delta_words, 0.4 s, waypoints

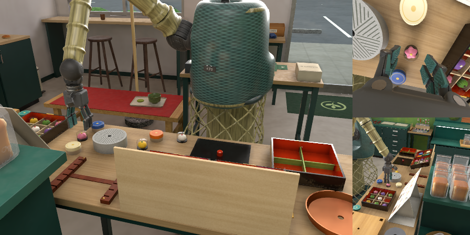R -407 546 1138, 0 100 0, -96 -1 28, 62. Base. Camera 1460, -1 42 91, 100 1 0

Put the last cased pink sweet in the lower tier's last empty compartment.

R down 28 near 2 B500500500
